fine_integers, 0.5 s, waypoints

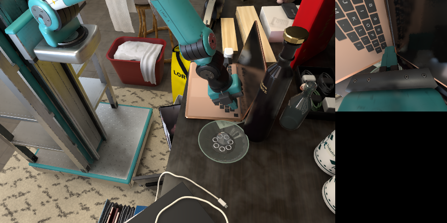R 797 -164 788, 47 9 -88, 88 7 48, 0. Camera 725 -684 1374, -18 60 -78, 98 21 -7
79681,-16444,78792,18781,20570,5655,0

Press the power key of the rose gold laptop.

72729,-17026,87369,18759,20539,5694,6535
